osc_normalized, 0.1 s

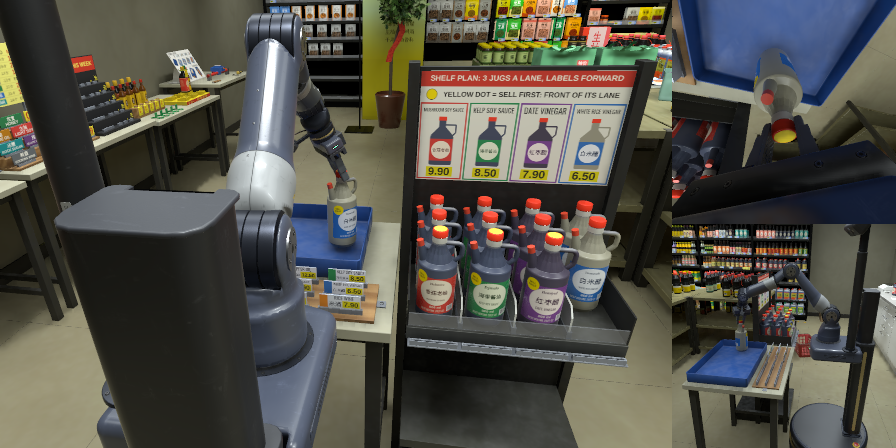R 669 -35 230, 23 -33 -92, 82 57 0, 30. Base. Camera -480 -220 642, 89 16 -44, 16 -99 -2

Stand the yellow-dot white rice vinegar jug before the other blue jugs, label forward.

[-0.014, -0.007, 0.170, 0.005, 0.000, -0.017, 0.99, 0.000, 0.000, 0.000]
